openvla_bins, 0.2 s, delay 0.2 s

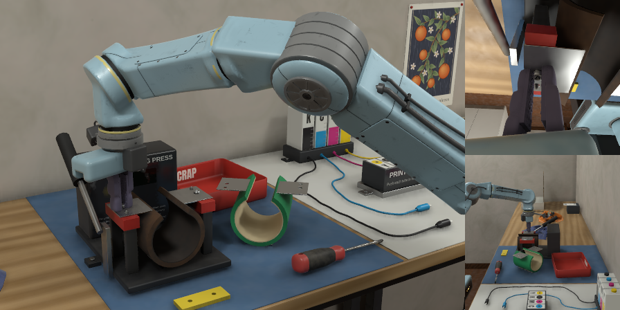R -170 70 988, 0 95 30, 66 -23 72, 10. Camera 497, 0 -95 -31

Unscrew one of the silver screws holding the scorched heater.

126 128 128 128 45 101 0
